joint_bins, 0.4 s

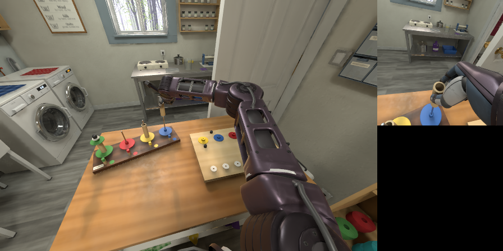R joints 103 42 -104 79 60 -61 107, 681 -233 219, 38 33 -87, 65 -76 0, 10, tips 13 23 104, 13 53 105, 5 38 52, -9 35 47, -18 35 43. Torso joints 638. Base. Head -32 39. Camera 124 -48 550, 65 -41 -64, -53 -85 0

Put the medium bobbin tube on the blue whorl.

115 128 125 129 116 137 139 0 128 128 128 128 128 128 128 128 128 128 128 128 128 128 128 128 128 128 128 128 128
